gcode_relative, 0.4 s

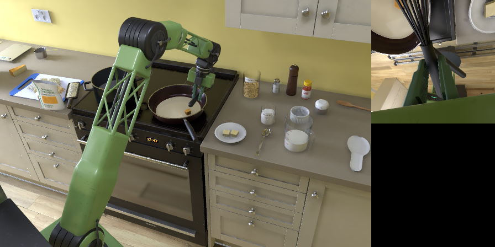R 847 204 1096, -26 9 -96, 36 -92 -18, 18. Base. Camera -165 -814 2099, 53 58 -62, 70 -71 -7

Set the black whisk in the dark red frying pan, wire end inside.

G91 G1 X-34.0 Y80.0 Z-13.2 A0.7 B3.6 C-0.1 S11.7
